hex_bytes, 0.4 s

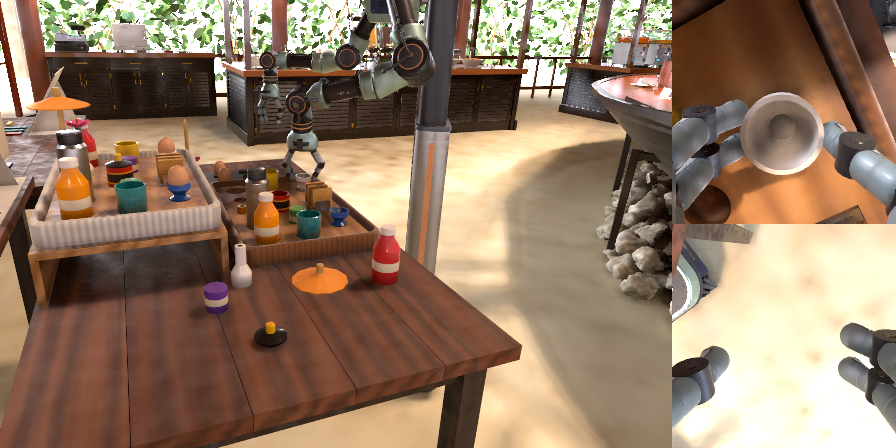R -257 368 2068, 0 100 0, -78 0 63, 68, tips 0 -43 145, 12 42 147, -12 42 147. L -84 420 1438, 3 98 20, 99 0 -15, 42, tips 0 30 145, 12 -29 147, -12 -29 147. Base. Camera 1259, 1 37 93, 100 -3 0

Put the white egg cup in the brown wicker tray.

8008008008008008007598008008008008008008008008007ED80085C800800800C7F800800800800800800800800800800800800
